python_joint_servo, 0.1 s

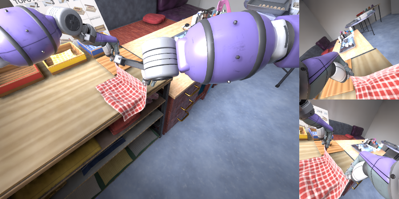R joints 130 26 -103 115 45 -78 116, 549 15 115, 14 23 -96, 97 -23 8, 0, tips 13 45 124, 21 48 125, 4 51 127, -13 47 122. L joints 116 40 -80 74 88 -50 -1, 685 147 114, 3 -11 -99, -83 55 -8, 0, tips 13 -53 120, 23 -49 125, 3 -53 128, -13 -47 122. Torso joints 298. Base. Head 0 50. Camera 197 0 435, 64 0 -77, 0 -100 0
right.servo_j([2.275, 0.446, -1.795, 2.001, 0.791, -1.359, 2.021])
right.gripper.move(0.000)
right.move_thumb(0.013, 0.045, 0.124)
right.move_index(0.021, 0.048, 0.125)
right.move_middle(0.004, 0.051, 0.127)
right.move_ring(-0.013, 0.047, 0.122)
left.servo_j([2.025, 0.698, -1.404, 1.284, 1.528, -0.876, -0.012])
left.gripper.move(0.000)
left.move_thumb(0.013, -0.053, 0.120)
left.move_index(0.023, -0.049, 0.125)
left.move_middle(0.003, -0.053, 0.128)
left.move_ring(-0.013, -0.047, 0.122)
torso.move(0.298)
base.move(0.000, 0.000, 0.000)
head.move(0.002, 0.872)

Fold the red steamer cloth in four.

right.servo_j([2.262, 0.395, -1.820, 2.036, 0.725, -1.429, 2.115])
right.move_thumb(0.021, 0.085, 0.098)
right.move_index(0.018, 0.024, 0.112)
right.move_middle(0.005, 0.035, 0.118)
right.move_ring(-0.013, 0.048, 0.122)
left.servo_j([2.004, 0.781, -1.423, 1.375, 1.549, -0.797, -0.020])
left.move_thumb(0.020, -0.081, 0.101)
left.move_index(0.017, -0.024, 0.111)
left.move_middle(0.006, -0.034, 0.118)
left.move_ring(-0.013, -0.048, 0.122)
torso.move(0.301)
head.move(0.001, 0.872)
